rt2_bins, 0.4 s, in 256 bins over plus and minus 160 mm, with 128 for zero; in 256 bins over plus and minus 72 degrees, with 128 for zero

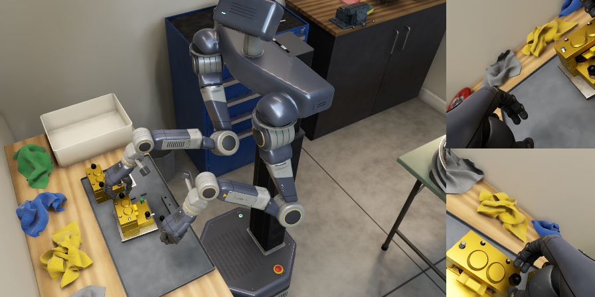R 517 -67 126, 0 -1 -100, 100 -7 0, 28, tips 15 25 124, 24 69 125, 6 68 125, -10 41 64, -22 39 58. L 416 189 123, 0 0 -100, -100 0 0, 28, tips 15 -25 124, 23 -68 126, 6 -68 126, -10 -40 66, -22 -39 60. Base. Camera 638 915 1272, -34 -62 -71, -88 48 0

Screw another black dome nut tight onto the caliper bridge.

0 127 128 128 128 129 211 179 128 128 128 128 128 128 128 128 128 128 127 128 128 128 128 128 128 128 128 128 128 180 128 128 128 128 128 128 128 128 128 128 128 128 128 128 128 128 128 128
